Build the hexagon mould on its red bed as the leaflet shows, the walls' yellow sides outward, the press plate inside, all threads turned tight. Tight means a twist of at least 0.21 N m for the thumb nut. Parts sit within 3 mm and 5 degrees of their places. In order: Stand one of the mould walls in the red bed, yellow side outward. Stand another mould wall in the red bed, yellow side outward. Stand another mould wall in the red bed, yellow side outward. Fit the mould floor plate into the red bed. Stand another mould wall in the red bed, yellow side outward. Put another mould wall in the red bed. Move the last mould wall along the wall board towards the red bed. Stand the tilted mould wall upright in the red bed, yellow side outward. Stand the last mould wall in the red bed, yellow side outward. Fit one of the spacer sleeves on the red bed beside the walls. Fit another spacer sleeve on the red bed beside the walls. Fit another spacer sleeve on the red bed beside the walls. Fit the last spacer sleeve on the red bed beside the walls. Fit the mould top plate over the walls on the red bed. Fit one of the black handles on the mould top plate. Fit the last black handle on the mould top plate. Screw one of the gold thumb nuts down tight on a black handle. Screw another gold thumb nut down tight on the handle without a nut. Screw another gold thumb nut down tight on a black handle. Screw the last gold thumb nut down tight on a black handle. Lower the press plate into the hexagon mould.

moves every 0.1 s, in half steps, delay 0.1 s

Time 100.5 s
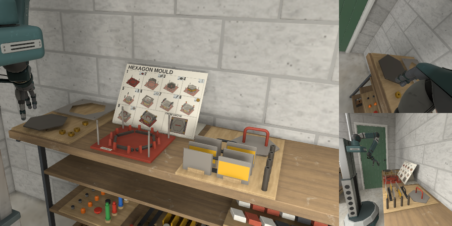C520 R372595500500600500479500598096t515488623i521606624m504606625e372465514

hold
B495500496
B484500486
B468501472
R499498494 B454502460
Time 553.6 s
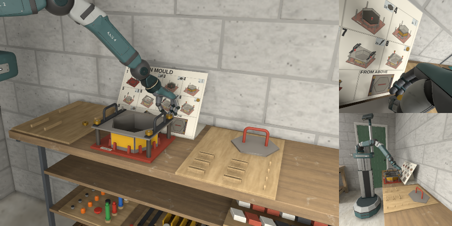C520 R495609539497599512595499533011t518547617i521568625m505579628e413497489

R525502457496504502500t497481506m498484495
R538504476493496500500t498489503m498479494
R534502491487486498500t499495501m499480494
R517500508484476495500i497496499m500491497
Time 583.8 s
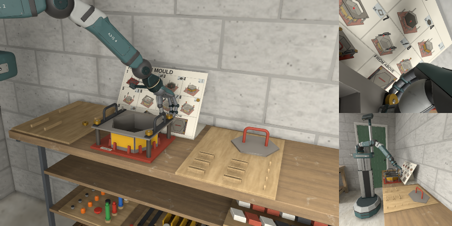C520 R500609537518597483568500573025t522525626i522565626m504566625e413501490

Rt493512498
Rt493513498
Rt493513498
Rt493513498
Rt493514498
Rt492514498
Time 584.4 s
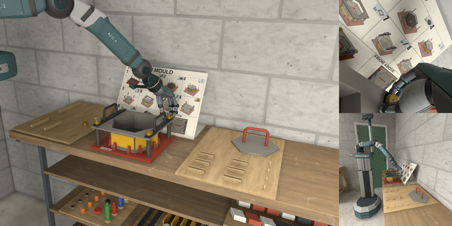C520 R500609537518597483568500573022t523529627i522565626m504566625e413501490

Rt492513497
Rt494522493i499491498m500495499
Rt496536485i499482494m500490497
Rt498546476i498474489m500486494
R507500498504506501500t497544476
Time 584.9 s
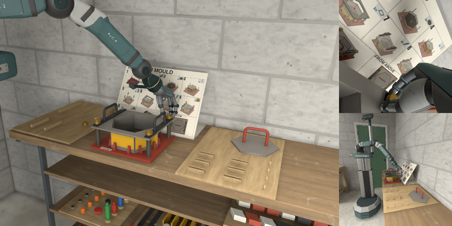C520 R499609537518597482568500573015t524534626i521563625m504565625e413502490

R509498494514520505500t496541478i501474489m501485494
R508498483523534513500t496517489i504479491m501491496
R503496482528540513500t495514491
R502498481526542515500t495515490
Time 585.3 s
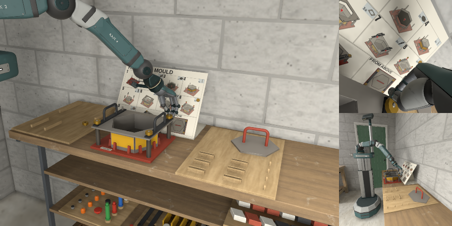C520 R501609538512599491578497562000t525560616i516559624m504559623e414502489

R502500481528542516500m501492497
R498502483528542516500
R495502486529540515500
R495504486528540516500
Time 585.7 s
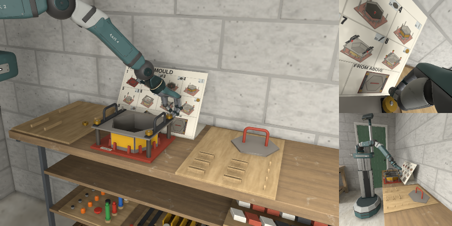C520 R502609537502600508593495538000t525561616i516559624m504557623e415501488

R495504486528540516500i504479491
R495504486525536514500m500493497
R494504488514522508500
hold
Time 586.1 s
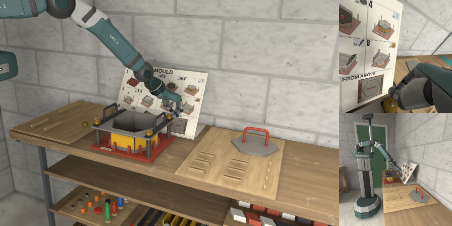C520 R502609537498597525599499513000t526561616i516559624m504557623e415501487

Rt494509494i503483494m500495498
Rt493502497i503488496m500498499
Rt492496501i503492499m501500500
Rt491490504i502497501m500502501
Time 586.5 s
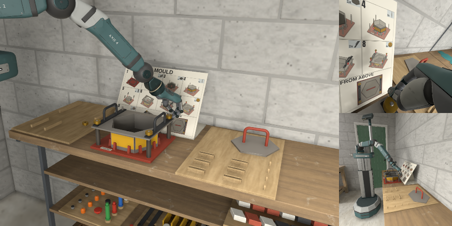C520 R502609537497597526599499512000t527559616i518559624m504558623e415501487

Rt490484506i502502502m500504502
R494504495i501502501
Rt494493503i500496499m500499500
Rt492488505i500498499m500501500
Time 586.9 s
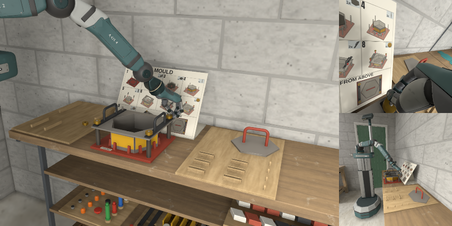C520 R502608537498597526599499512000t525555617i519562626m504561625e415501487

Rt491477506i500504499m500505500
Rt490469507i501509500m500509501
Rt490466507
Rt489465508i502505500
Rt489469505m500502500
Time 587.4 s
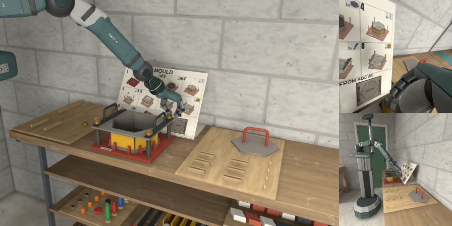C520 R502607536498596526599499512016t521539620i520570626m504569625e415500486

Rt489469505
Rt488468504
Rt488466503
R485522494498498503500t488465502
